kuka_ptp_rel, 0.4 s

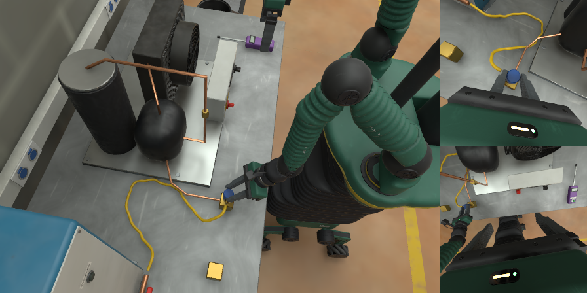R joints -24 5 -15 89 1 86 9, 431 -132 499, 0 0 -100, 0 -100 0, 110. L joints -11 43 -11 139 1 -35 13, 477 218 123, 57 8 -82, 14 -99 0, 35. Torso joints 741. Camera 539 575 1097, -1 -48 -88, -100 -7 5

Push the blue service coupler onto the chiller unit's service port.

R: PTP_REL {A1 0.00, A2 0.20, A3 0.01, A4 -0.20, A5 0.04, A6 0.05, A7 0.01}
L: PTP_REL {A1 0.22, A2 0.63, A3 0.12, A4 -0.27, A5 -0.11, A6 -0.35, A7 0.06}
L: GRIP(25.3)
